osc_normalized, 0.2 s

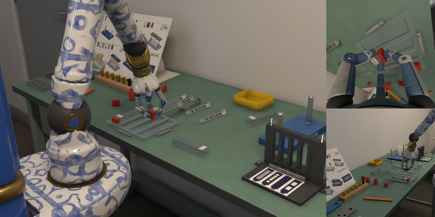R 428 111 65, 22 2 -98, -46 88 -8, 25, tips 0 -21 147, 13 8 148, -21 13 148. Base. Camera -448 -943 663, 61 69 -40, 74 -67 -4

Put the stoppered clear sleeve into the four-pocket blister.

[-0.198, 0.210, 0.005, 0.015, -0.029, 0.044, 0.86, 0.000, 0.000, 0.000, 0.000, 0.000, 0.000, 0.000, 0.000, 0.000, 0.000, 0.000, 0.000]
